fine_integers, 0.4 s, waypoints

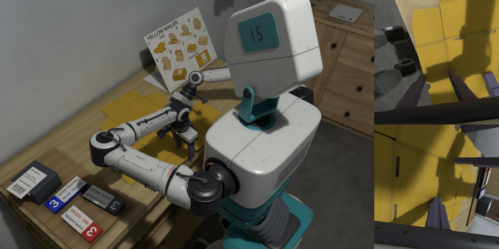R 514 -63 16, 1 72 -69, -2 69 72, 0. L 360 -19 33, 4 -17 -98, 100 -4 5, 67. Base. Camera -229 599 1025, 49 -52 -70, -73 -69 0
51424,-6318,1624,-162,28743,12299,0,36004,-1942,3261,21576,20646,-1343,6701,0,0,0

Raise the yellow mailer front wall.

51242,-6351,137,-129,29063,12035,2,39058,-1792,7207,21115,20953,-1134,6563,2,-2,0
